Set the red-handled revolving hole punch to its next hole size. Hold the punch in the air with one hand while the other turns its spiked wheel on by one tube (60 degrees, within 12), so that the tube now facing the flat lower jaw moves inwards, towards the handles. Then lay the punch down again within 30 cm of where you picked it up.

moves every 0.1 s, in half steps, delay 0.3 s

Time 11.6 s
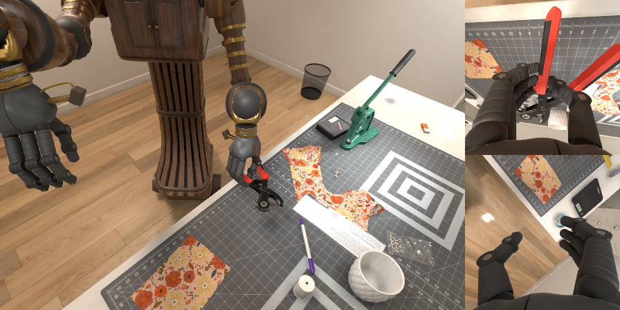C547 R429594325521594475506473404060t500459645i523536646m500536646r477536646e402576416 L514653369504595471585512551010t500515644i523488646m500487647r477485646e514640461

R487584512512556484500 L413500460498550493500
R491584516512556484500 L415500458498552493500
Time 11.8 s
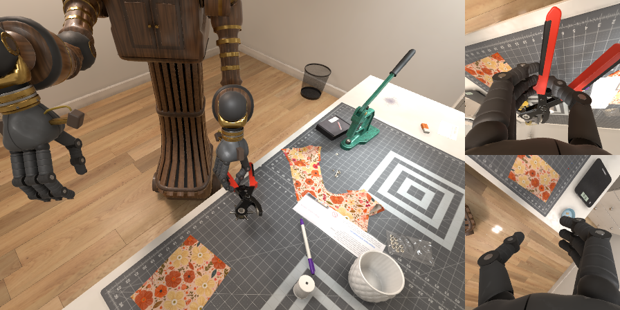C547 R428604325522594474483477404056t500462644i523536646m500536646r477536646e401584418 L504653365503595469594508534010t500515644i523488646m500487647r477485646e504640457

R494584519514556483500 L416500459500552494500i500512495r500516493
R499582520514554483500 L415500461498550496500
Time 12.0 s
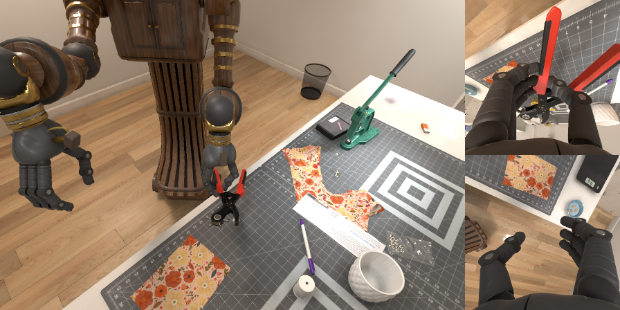C547 R426613326522594473461483409060t500461645i523538646m500538646r477538646e401592420 L494653360499595469599506515010t500515644i523488646m500487647r477485646e495638454

R503578521512550486500 L413500460498550499500
R509568521510544488500 L416498459497550500500
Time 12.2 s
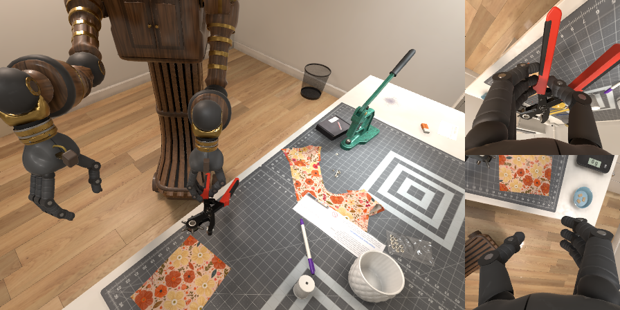C547 R426622328522594473442491419061t500460645i523539646m500539646r477539646e401599423 L485654355495595470600503495010t500515644i523488646m500487647r477485646e489635450

R512552513508534491500 L428498464497544503500
R512534508507524495500 L443498472497536503500
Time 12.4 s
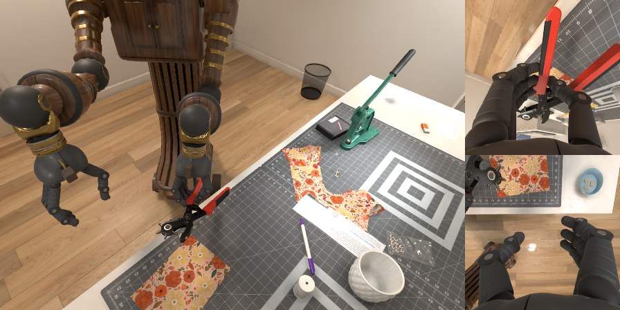C547 R426631330522594473427498432061t500460645i523539646m500539646r477539646e401605426 L475654351490595471597503476010t500515644i523488646m500487647r477485646e484632447

R510522506505514497500 L460496482497526503500
R507510504503508497500 L477496490499516502500
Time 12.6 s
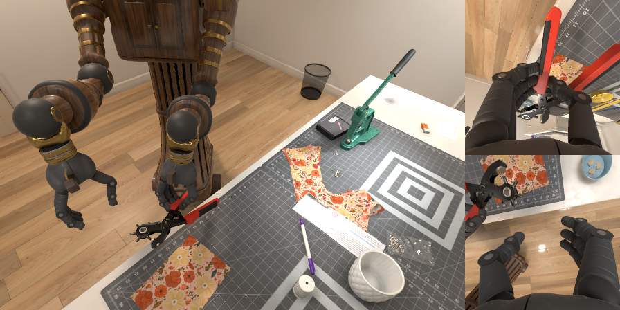C547 R427638332522594473418503443061t500460645i523539646m500539646r477539646e402608429 L466654347485595473591503460010t500515644i523488646m500487647r477485646e481628443

R503506503 L487496494499510502500
R502502501500502500500 L490496497499506502500
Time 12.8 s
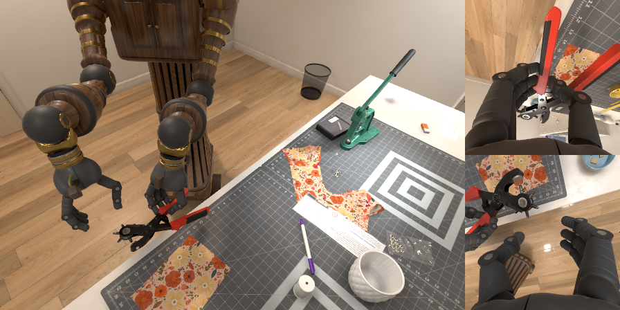C547 R428640332522594474415505448061t500460645i523539646m500539646r477539646e403609429 L461654344481595474587504450010t500515644i523488646m500487647r477485646e480625441

R502500501500502500500
hold
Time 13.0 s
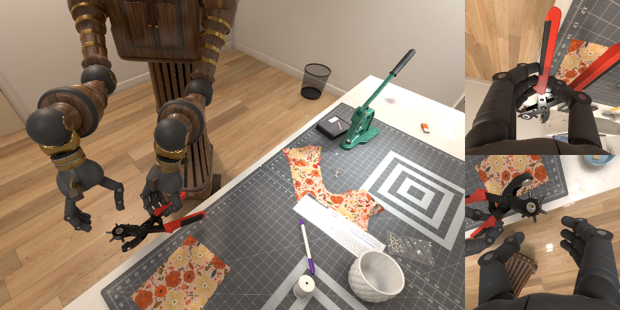C547 R429641332522594474414506449061t500460645i523539646m500539646r477539646e403609429 L460654343480595475584504446010t500515644i523488646m500487647r477485646e479624440

hold
L500498500499500502500
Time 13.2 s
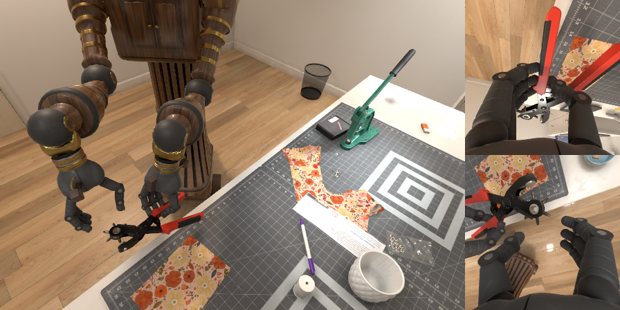C547 R429642332522594474414506450061t500460645i523539646m500539646r477539646e403609430 L459654343479595475584504445010t500515644i523488646m500487647r477485646e479624439

hold
hold
R499498504 L500496503
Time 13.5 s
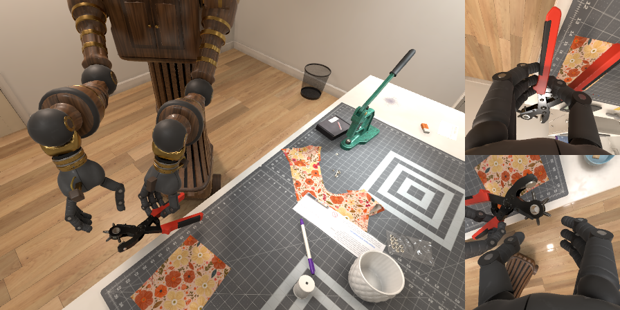C547 R429641332522594474414506450061t500460645i523539646m500539646r477539646e403609430 L459654343479595475584504445010t500515644i523488646m500487647r477485646e479624439

hold
hold
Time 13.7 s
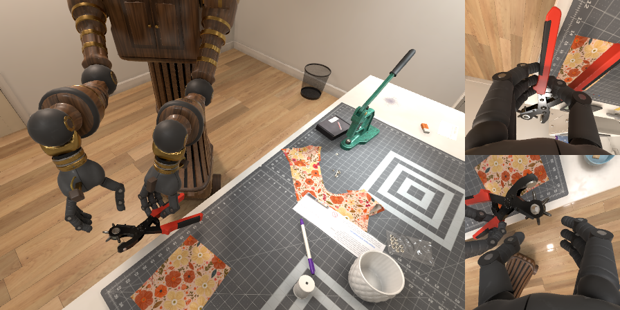C547 R429642332522594474414506450061t500460645i523539646m500539646r477539646e403609430 L459654343479595475584504445010t500515644i523488646m500487647r477485646e479624439

R500498500
hold
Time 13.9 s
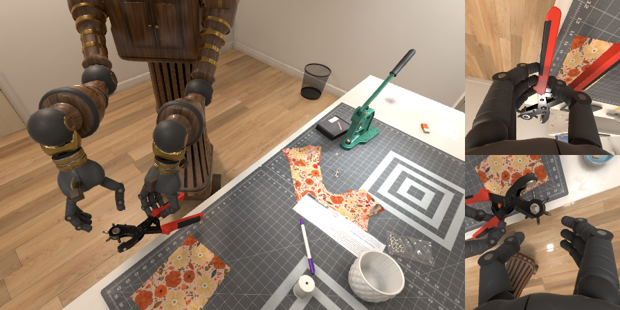C547 R429641333522594474414506450061t500460645i523539646m500539646r477539646e403610430 L459654343479595475584504445010t500515644i523488646m500487647r477485646e479624439

R498506496
R495522488 Li500511496r500517492
R493534481
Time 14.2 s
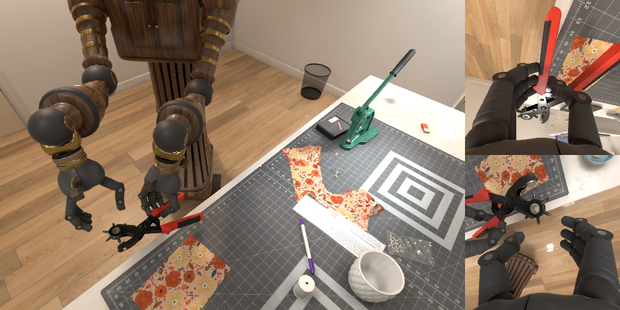C547 R429641333522594474414506450061t500460645i523539646m500539646r477539646e403609430 L459654343479595475584504445010t500515644i523488646m500487647r477485646e479624439

R494536476
R495528478
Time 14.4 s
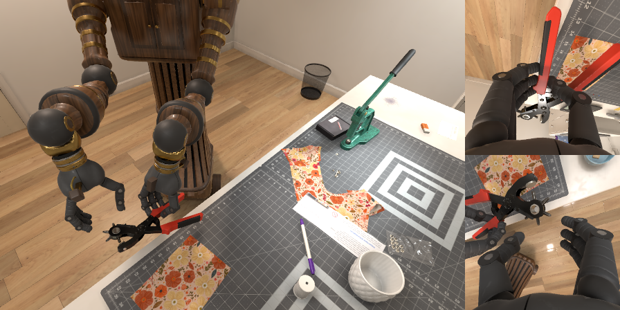C547 R429643332522594474414506450061t500460645i523539646m500539646r477539646e403609429 L459654343479595475584504446010t500515644i523488646m500487647r477485646e479624439

R494514482
R492502488
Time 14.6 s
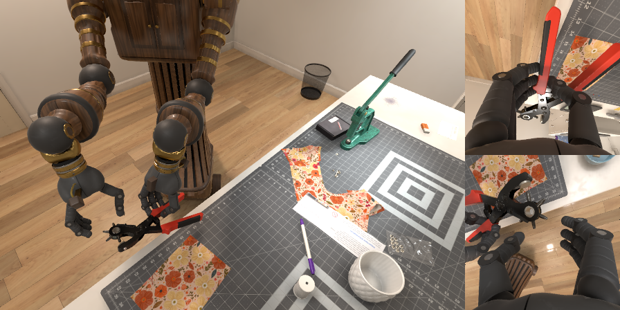C547 R428647329522594474414506450061t500460645i523539646m500539646r477539646e401607427 L459654343479595475584504446010t500515644i523488646m500487647r477486646e479624439

R488496492
R484494494
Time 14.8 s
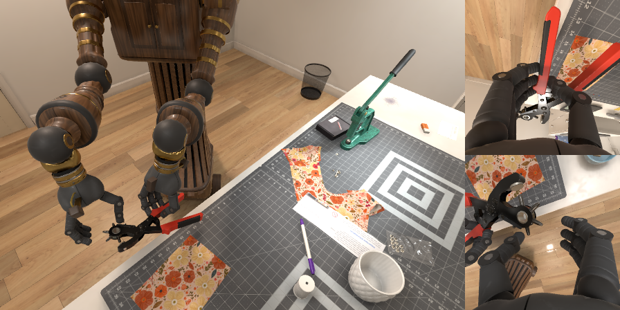C547 R427650327522594474414506450061t500460645i523539646m500539646r477539646e400604426 L459654343479595475584504446010t500515644i523488646m500487647r477486646e479624439

R482494493
R484494491
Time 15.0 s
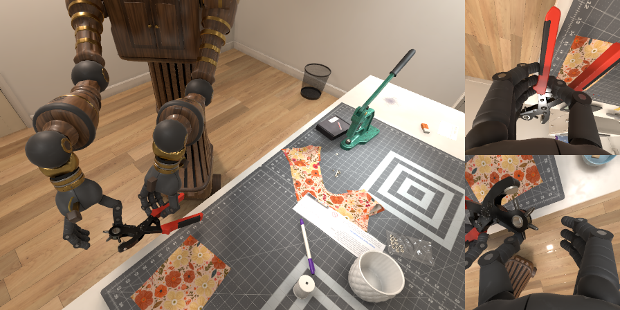C547 R426650325522594474414506450062t500459645i523539646m500539646r477539646e399603425 L459654343479595475584504445010t500515644i523488646m500487647r477486646e479624439

R487494491
R488494490
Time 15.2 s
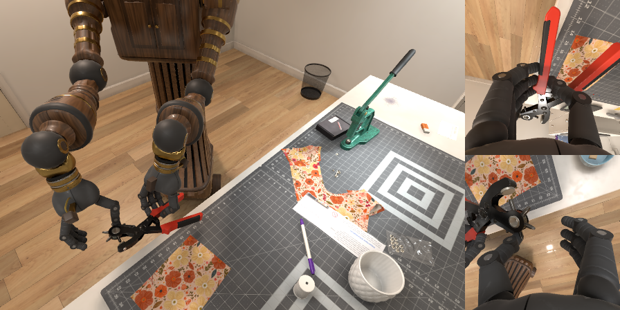C547 R425650325522594474414506450063t500458645i523539646m500539646r477539646e398603424 L459654343479595475584504445010t500515644i523488646m500487647r477486646e479624439

R490494487t500502500
R494494489
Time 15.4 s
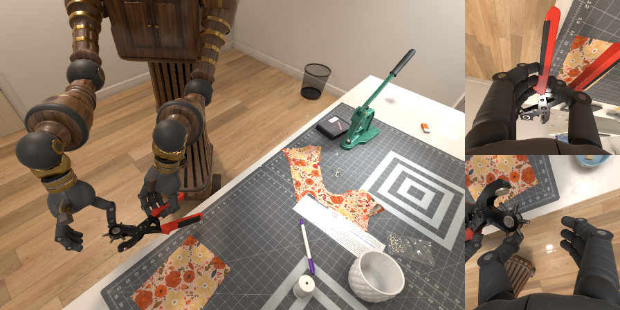C547 R423649324522594474414506450063t500458645i523539646m500539646r477539646e397601423 L459654343479595475584504446010t500515644i523488646m500487647r477486646e479624439

R497494492
R500496494
